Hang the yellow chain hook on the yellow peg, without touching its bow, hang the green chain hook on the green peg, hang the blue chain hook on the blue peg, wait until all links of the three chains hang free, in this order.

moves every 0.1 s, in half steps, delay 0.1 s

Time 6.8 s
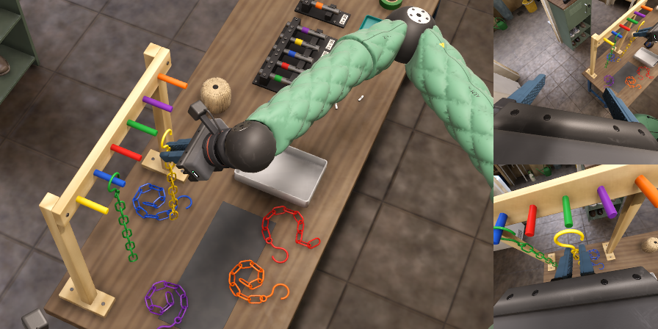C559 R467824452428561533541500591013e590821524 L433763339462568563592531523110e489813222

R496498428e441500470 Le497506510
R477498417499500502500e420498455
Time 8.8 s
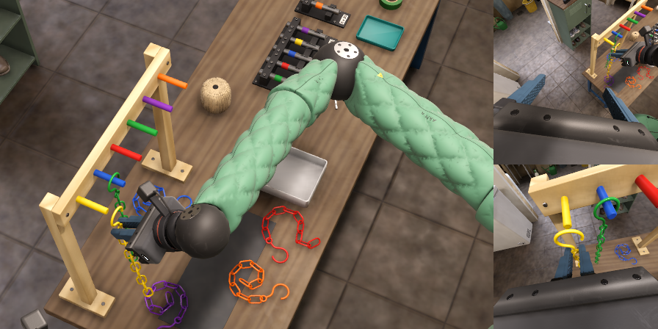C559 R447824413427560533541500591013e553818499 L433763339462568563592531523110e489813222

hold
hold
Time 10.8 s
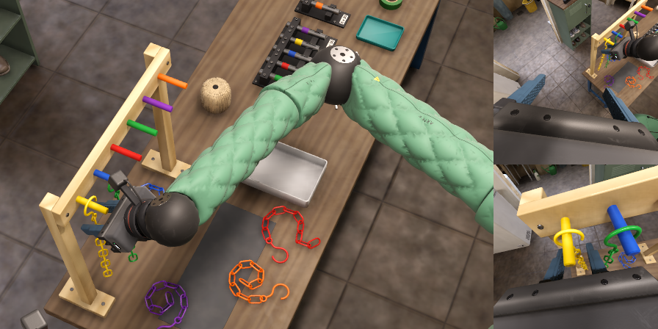C559 R434826419428561533541501591041e551820497 L433763339462568563592530523110e489813222

R504496500
hold
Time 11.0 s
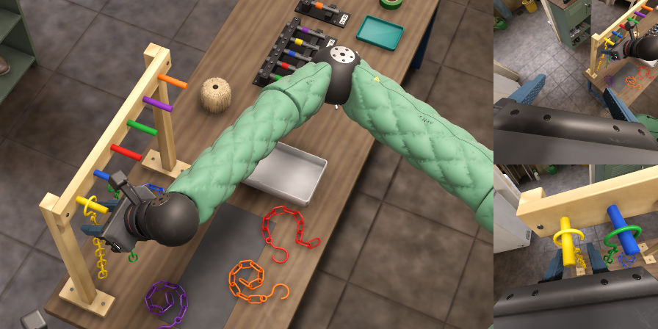C559 R434826419428561533541501591041e551820497 L433763339462568563592531523110e489813222

R508496498
R516496496
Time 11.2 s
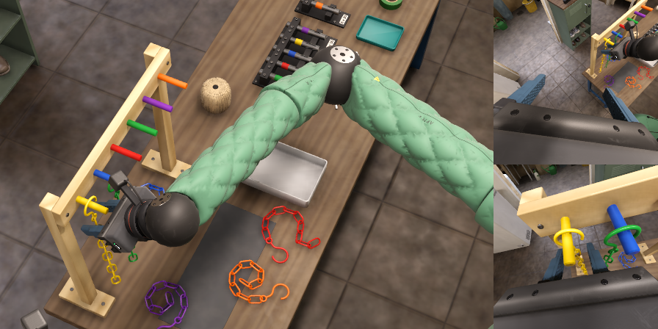C559 R434826419428561533541501591041e551820497 L433763339462568563592531523110e489813222

R529496490
R544496484
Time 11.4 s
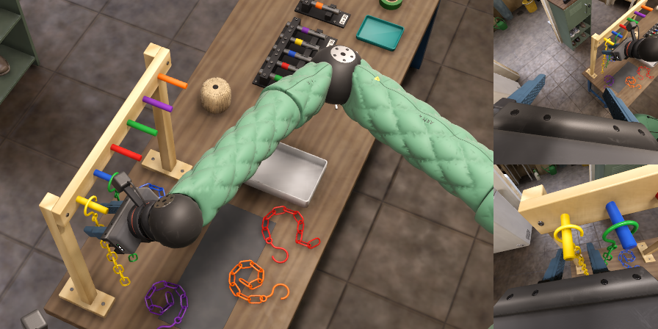C559 R436826418428561532541501591041e551820497 L433763339462568563592531523110e489813222

R559494484e506502506
R570492488e513496513
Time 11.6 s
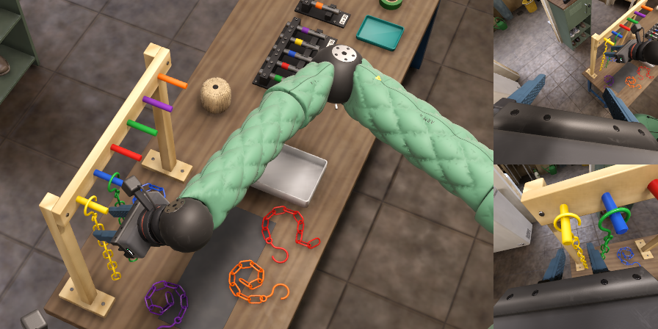C559 R441826416427561532541501591041e552820498 L433763339462568563592531523110e489813222

R569492513500502500500
R560494545
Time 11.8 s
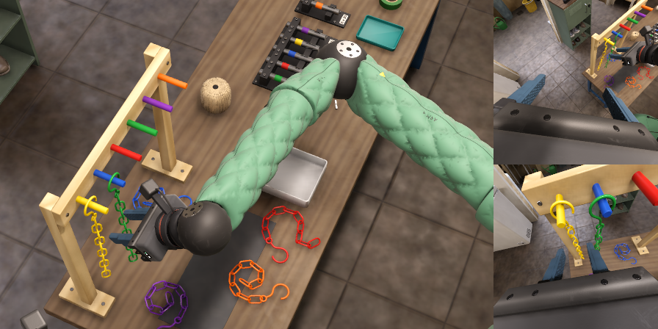C559 R449825415427561533541501591041e554819500 L433763339462568563592531523110e489813222

R532500559499502497500 L502500504
R497500556
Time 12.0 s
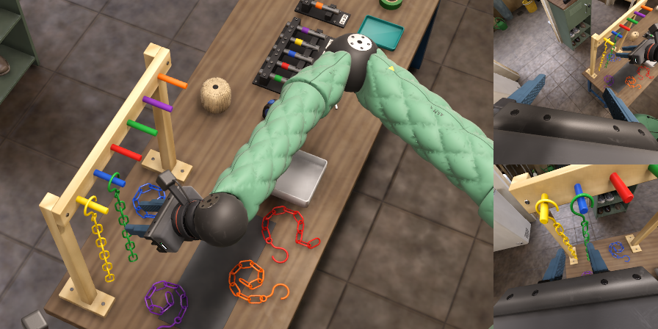C559 R455825421428561533542501591041e559819505 L433763339462568563592531523110e489813222

R471502545
R456502534 L501498498
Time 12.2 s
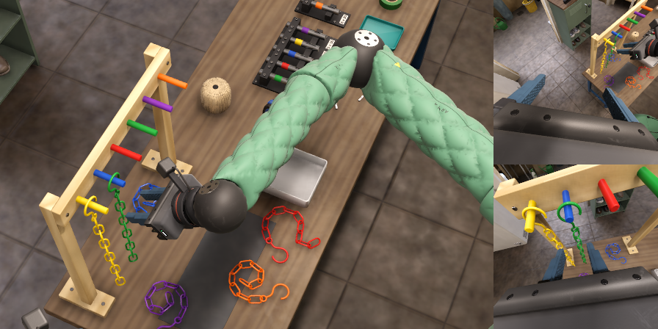C559 R453825426428561533543501591041e563819507 L433763339462568562592531523110e489813222

R459500522
R470498515
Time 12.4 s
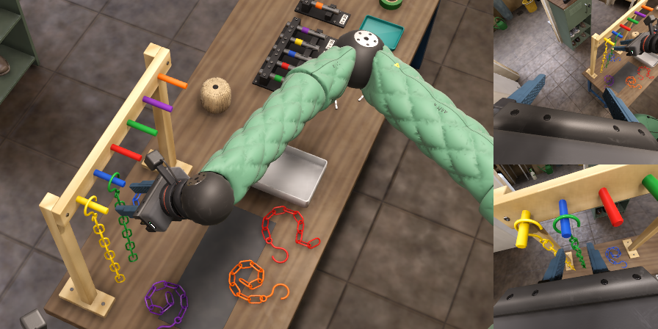C559 R447826429429562533543500590041e563820508 L433763339462568563592530523110e489813222

R484498511
R493498508
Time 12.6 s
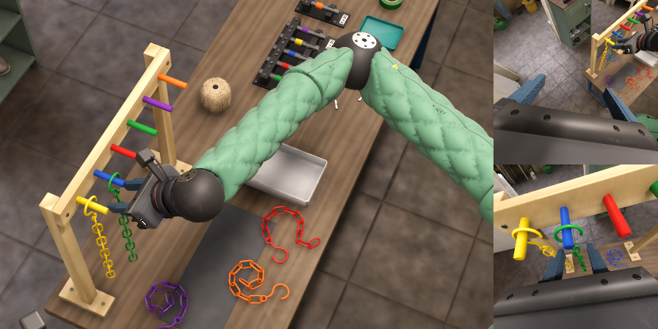C559 R444826431429562533543500590041e562820507 L433763339462568563592530523110e489813222

L505496503
hold
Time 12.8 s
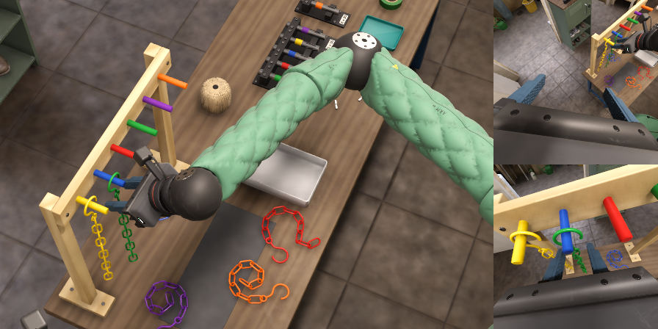C559 R444826431429561533543500590041e562821507 L433763339462568563592531523110e489813222

hold
R502496501
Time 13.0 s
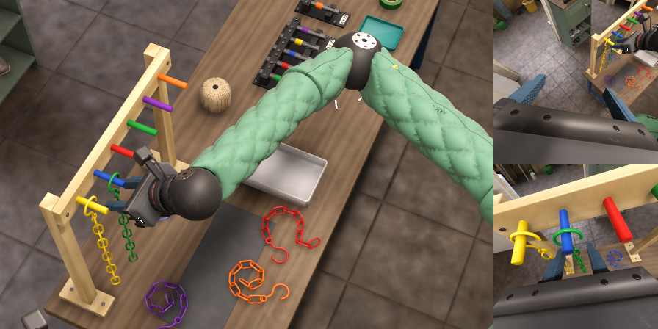C559 R444826431429561533543500590041e562821507 L433763339462568563592531523110e489813222

hold
hold
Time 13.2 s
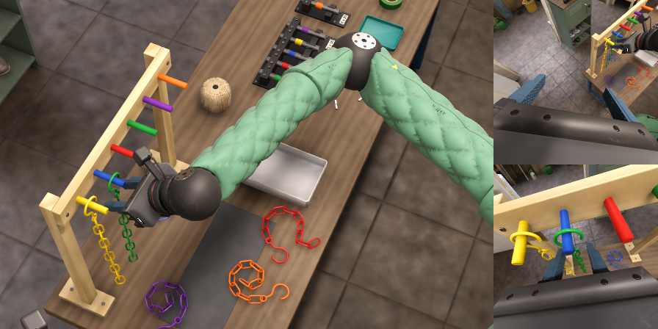C559 R443826431429561533543500590041e562821507 L433763339462568563592531523110e489813222

hold
R502496501
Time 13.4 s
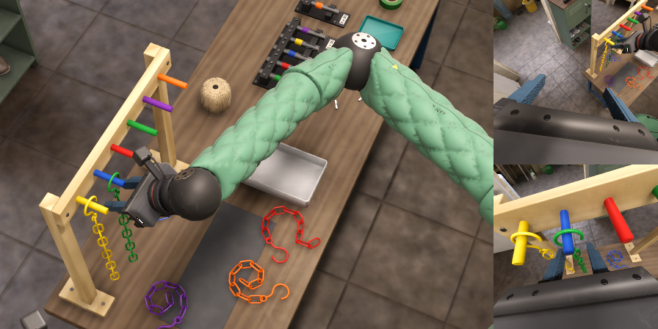C559 R444826431429561533543500590041e562820507 L433763339462568563592531523110e489813222

hold
hold
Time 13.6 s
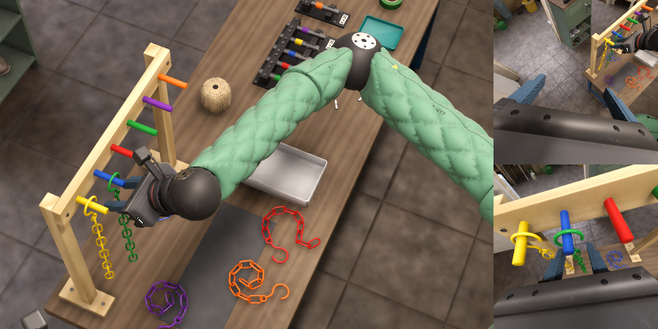C559 R443826431429561533543500590041e562820507 L433763339462568563592531523110e489813222

hold
R504498500500502500460
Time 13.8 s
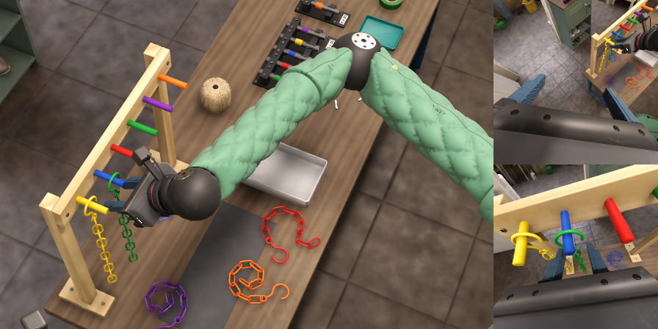C559 R443826431429561533543500590041e562820507 L433763339462568563592531523110e489813222

hold
hold
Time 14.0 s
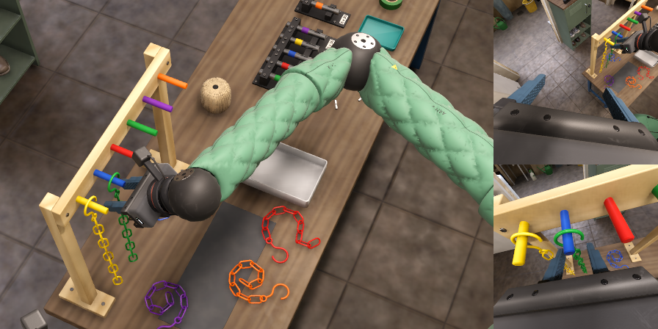C559 R443826431429561534543500590041e562820507 L433763339462568563592531523110e489813222

hold
hold
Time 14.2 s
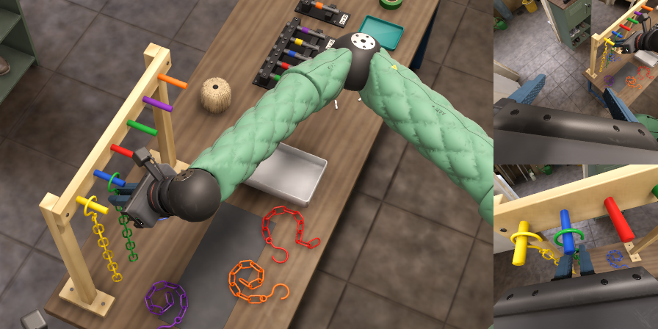C559 R443826431429561534543500590014e562820506 L433763339462568563592531523110e489813222

hold
R503494502
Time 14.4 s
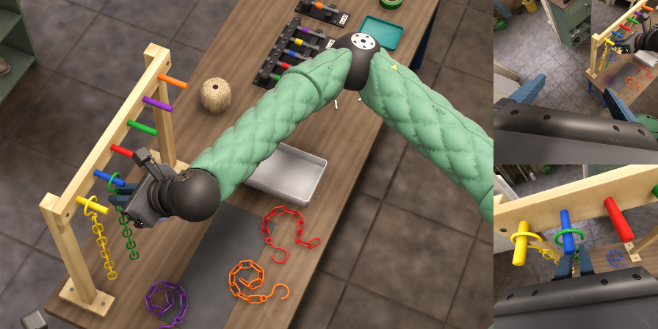C559 R443826431429561534543500590013e562820506 L433763339462568563592531523110e489813222

R503488502
R507486500
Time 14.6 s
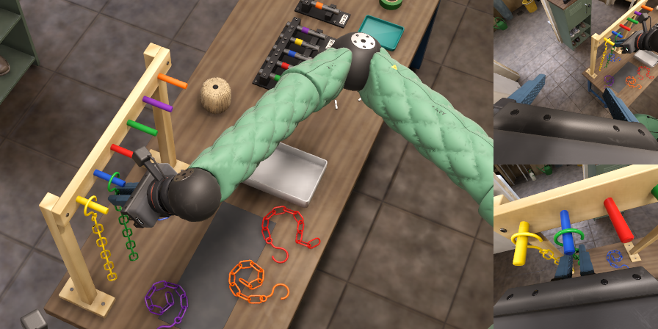C559 R443826431429561534543500590013e562820507 L433763339462568563592531523110e489813222

R523488493e498498499
R541492485e506498506
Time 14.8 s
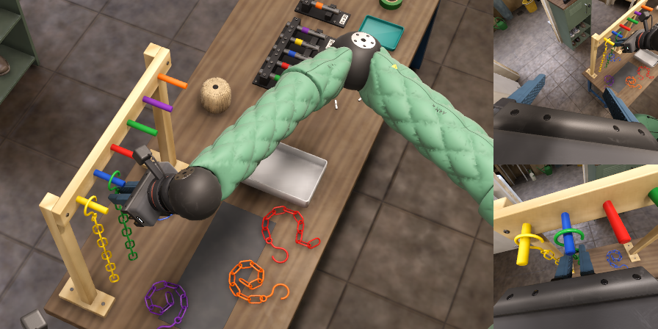C559 R444824431429562534543500590013e562820507 L433763339462568563592531523110e489813222

R553494481e508500507
R559496486
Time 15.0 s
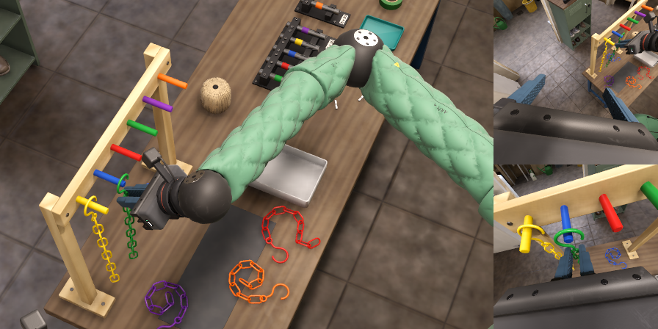C559 R449824429429561534543500590013e563819507 L433763339462568563592530523110e489813222

R562500502500500500500
R559500526
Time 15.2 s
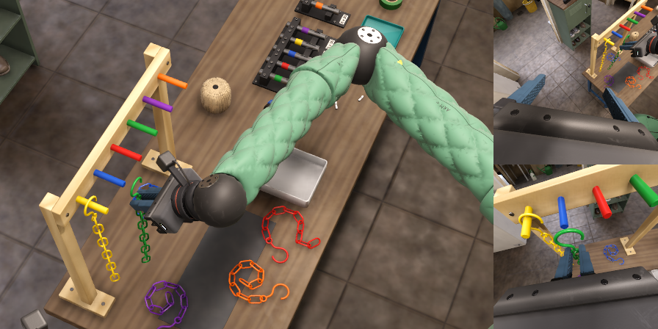C559 R456824427429561534543500590013e564818509 L433763339462568563592531523110e489813222

R553498559500498500500
R546498579
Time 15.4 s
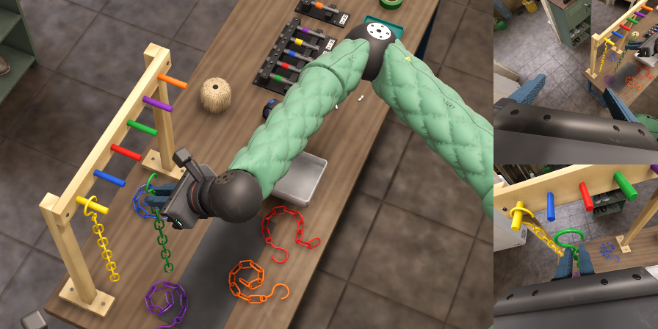C559 R462824431428561534543500590013e569819512 L433763339462568563592531523110e489813222

R539498586497498501500e581510548
R527498579e572508540
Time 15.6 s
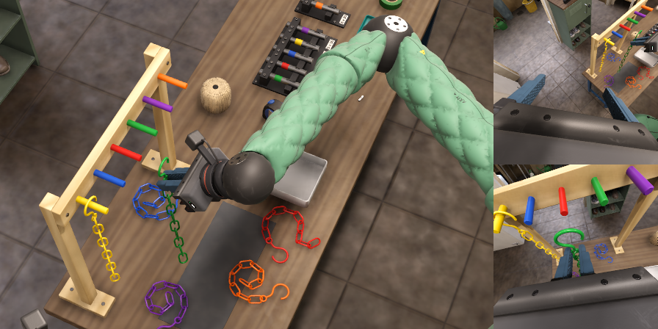C559 R466824440428561533542501591013e578820518 L433763339462568563592531523110e489813222

R512496563e547504523
R495496544
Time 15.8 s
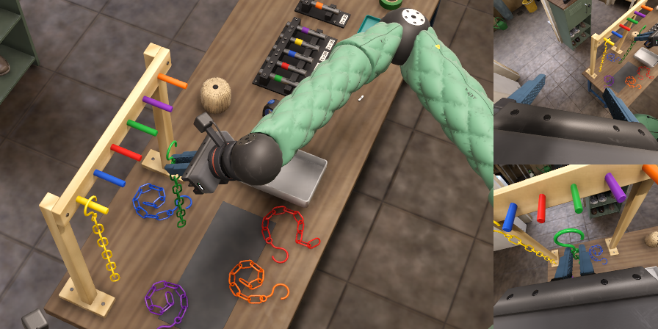C559 R469824449428561532542501591013e587820523 L433763339462568562592531523110e489814222

R487498525
R486500515 L501502498
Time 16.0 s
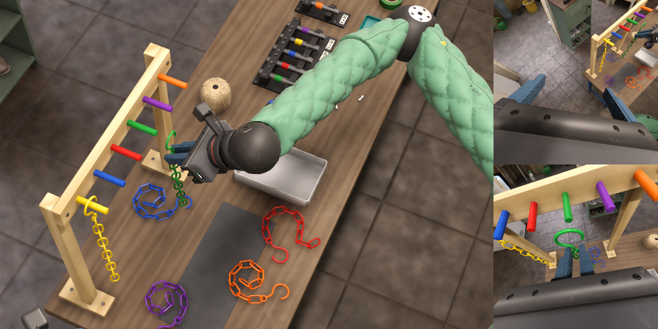C559 R468824453428561532542501591013e590820524 L433763339462568563592531523110e489812222

R490494508
R496496502
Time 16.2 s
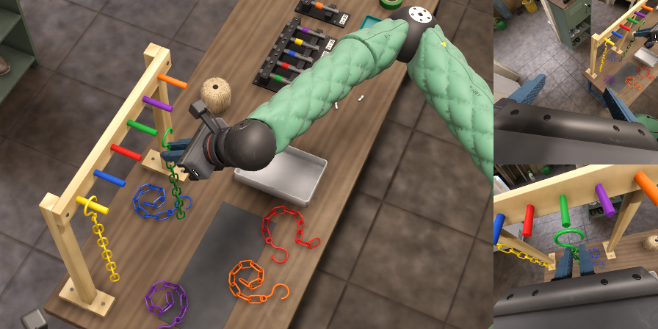C559 R466824454428561532542501591013e591820524 L433763339462568563592530523110e489813222

hold
hold
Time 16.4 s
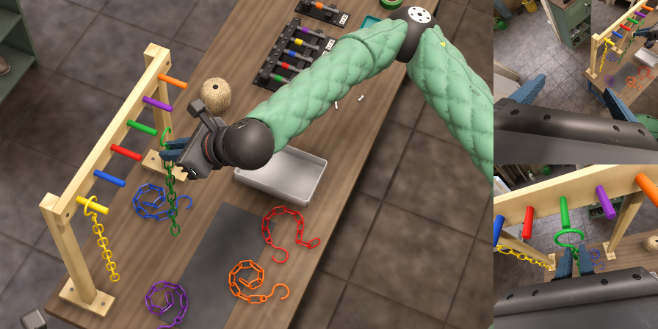C559 R465824454428561532542501591013e590820524 L433763339462568563592531523110e489813222

L504496500
R502496501
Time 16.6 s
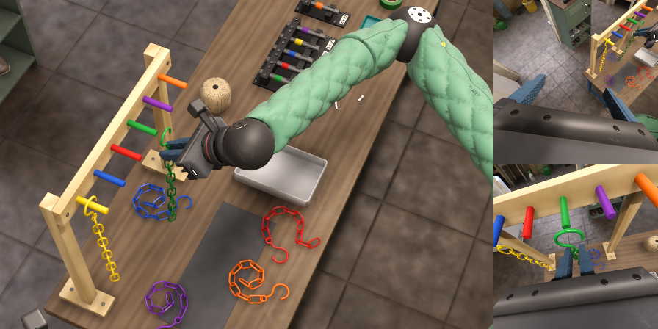C559 R465824454428561532542501591013e590820524 L433763339462568563592531523110e489813222

hold
R499498502
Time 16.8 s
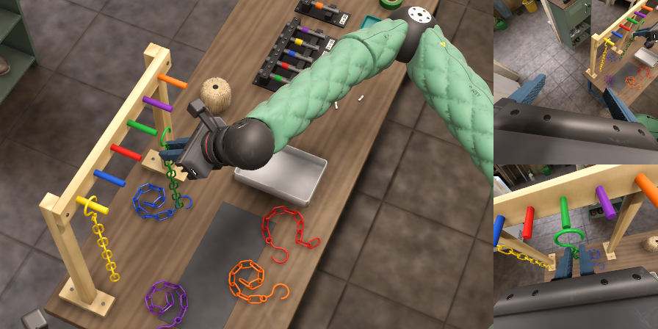C559 R465824454428561532542501591013e590820524 L433763339462568562592531523110e489813222

R493498503
R483500506
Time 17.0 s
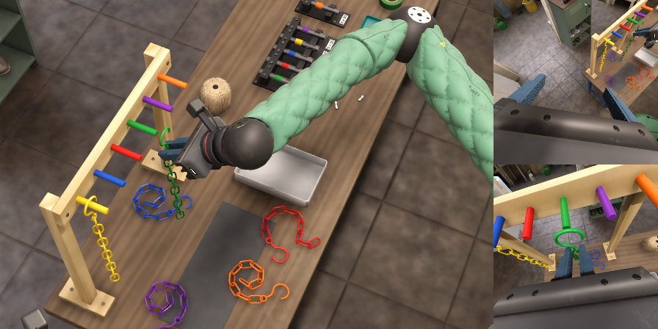C559 R465824455428561532542501591013e590821524 L433763339462568562592531523110e489813222

R473500510
R468500514
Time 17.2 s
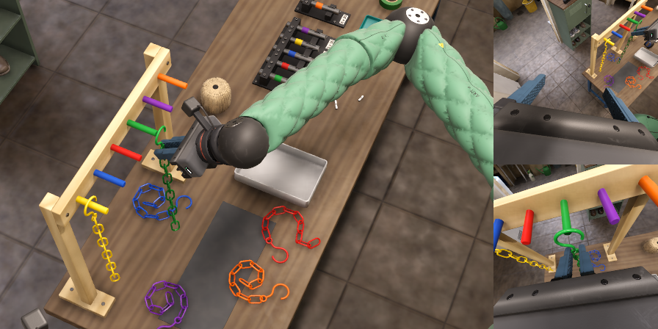C559 R462824455428561532542501591013e589821524 L433763339462568562592531523110e489813222

R467500516
R476502513
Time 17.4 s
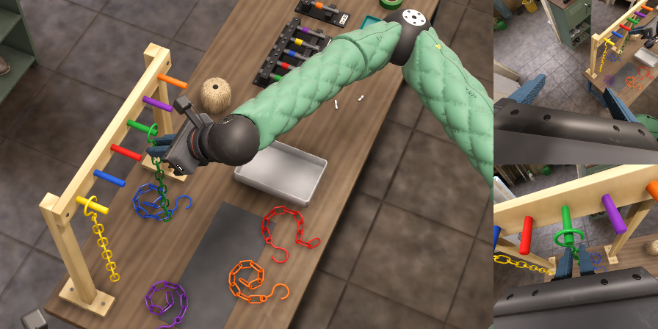C559 R458825457428561532542501591013e588821523 L433763339462568562592531523110e489813222

R488502509
R495502504
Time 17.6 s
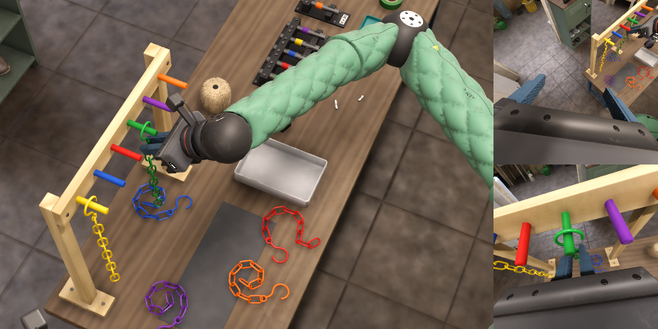C559 R455825458428561532542501591013e587822522 L433763339462568563592531523110e489813222

hold
R502500501
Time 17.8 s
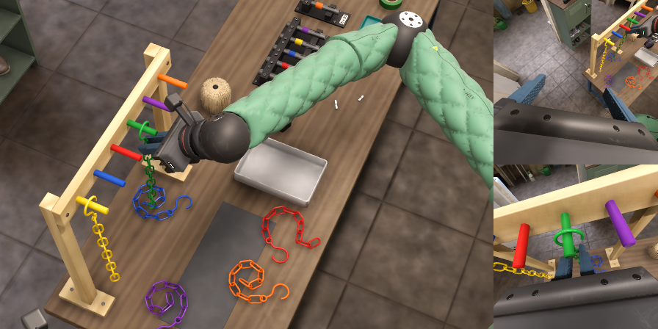C559 R455826459428561532542501591013e586822522 L433763339462568563592531523110e489813222

hold
hold
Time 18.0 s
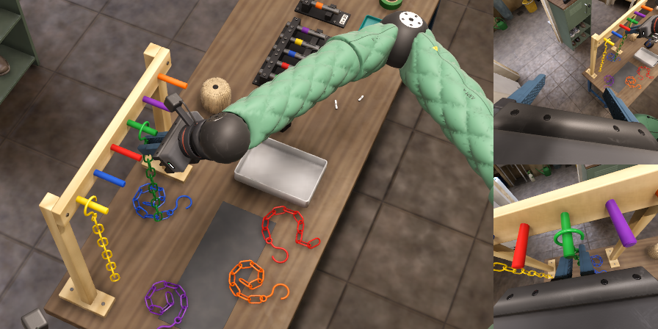C559 R455826459428561532542501591013e586822522 L433763339462568563592531523110e489813222

hold
R503498499
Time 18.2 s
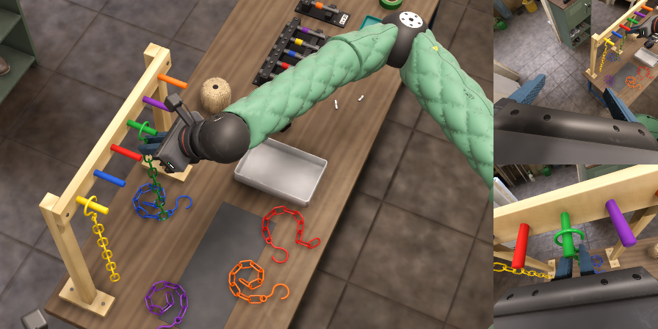C559 R455826459428561532542501591013e586822522 L433763339462568563592531523110e489813222

hold
R503500499
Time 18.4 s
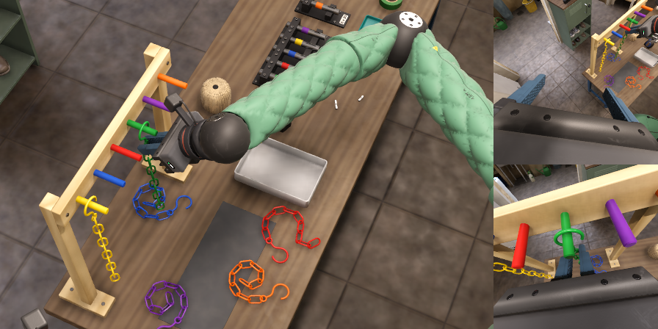C559 R455826459428561532542501591013e586822522 L433763339462568563592531523110e489813222

hold
hold
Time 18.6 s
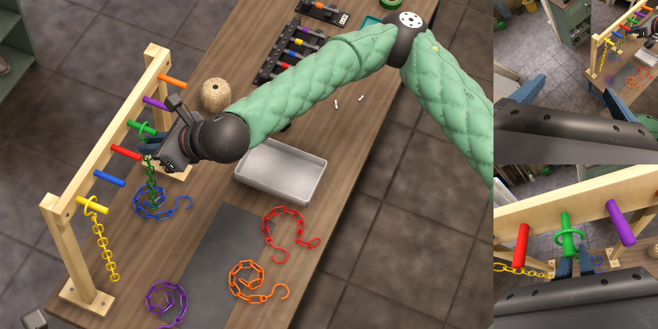C559 R455826459428561532542501591013e586822522 L433763339462568563592531523110e489813222

hold
hold
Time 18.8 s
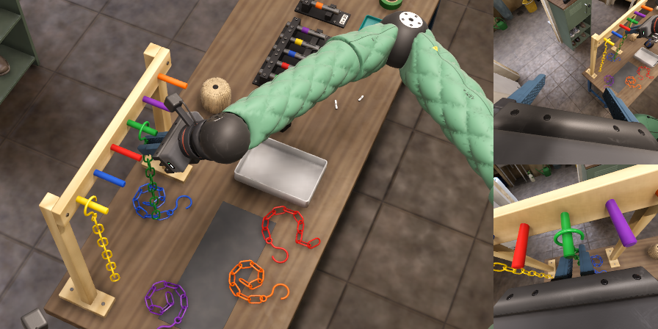C559 R455826459428561532542501591013e586822522 L433763339462568563592531523110e489813222

hold
hold
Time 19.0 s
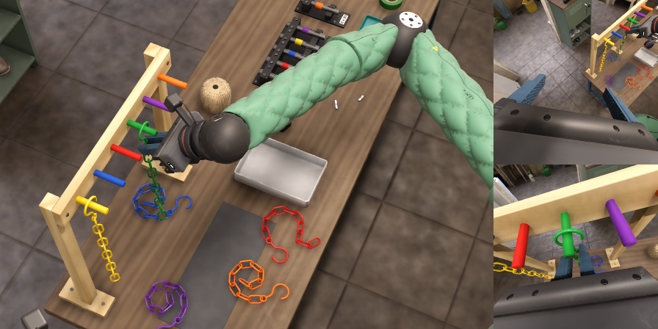C559 R455826459428561532542501591013e586822522 L433763339462568563592531523110e489813222

hold
hold
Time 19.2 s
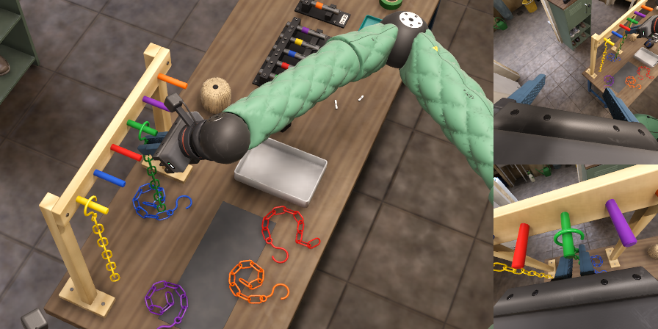C559 R455826459428561532542501591013e586822522 L433763339462568563592531523110e489813222

hold
hold
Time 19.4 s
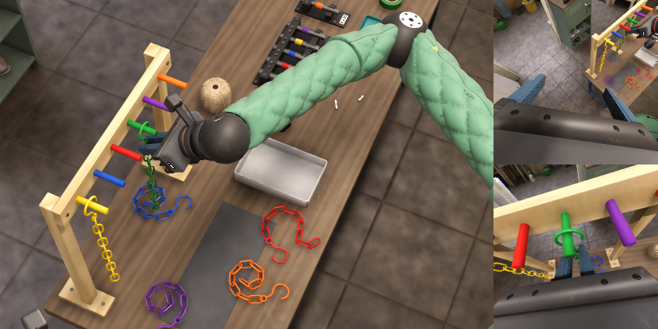C559 R455826459428561532542501591013e586822522 L433763339462568563592531523110e489813222

R503500499500500500540
hold
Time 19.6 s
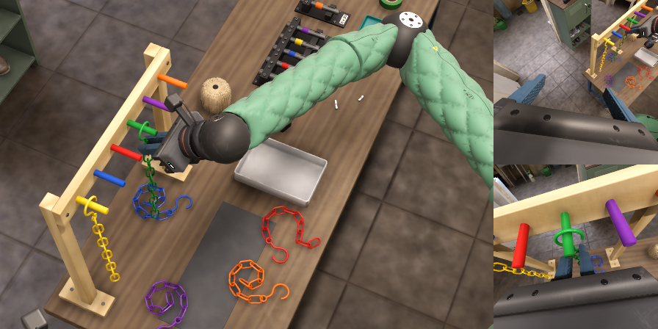C559 R455826459428561532542501591013e586822522 L433763339462568563592531523110e489813222

hold
R503498499
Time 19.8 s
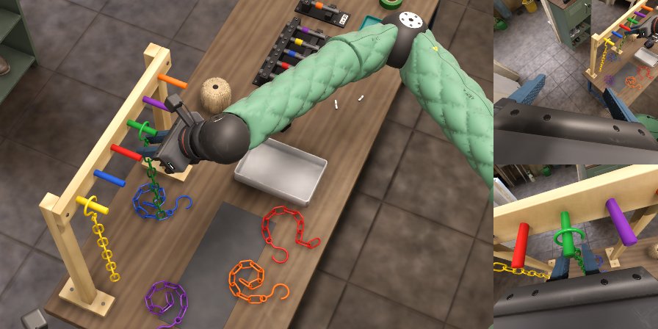C559 R455826459428561532542501591035e586822522 L433763339462568563592531523110e489813222

hold
hold
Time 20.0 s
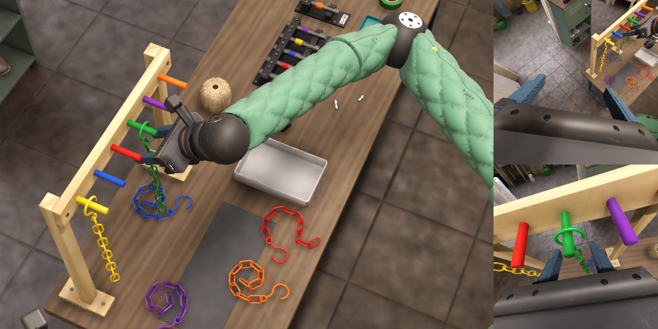C559 R455826459428561532542501591053e586822522 L433763339462568563592531523110e489813222

R505496499
R512496495
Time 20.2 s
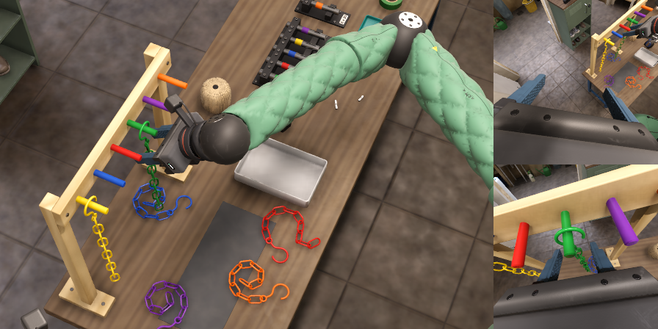C559 R455826458428561532542501591053e586822522 L433763339462568563592531523110e489813222

R521496492
R539496486e509500505
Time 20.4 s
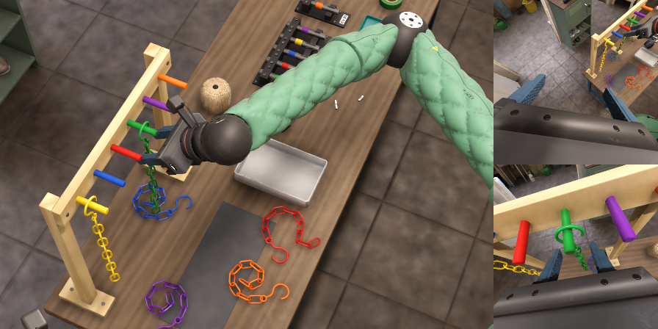C559 R456826458428561533542501591053e587822522 L433763339462568563592531523110e489813222

R552498480500498500500e513496505
R561504480
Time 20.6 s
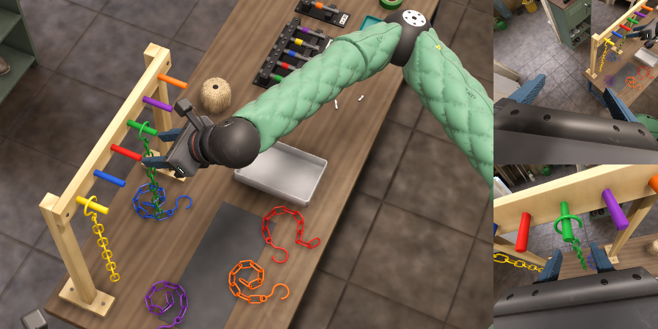C559 R461826456428561532542501591053e588822523 L433763339462568563592530523110e489813222

R558518485500492500500
R538546502499478497500
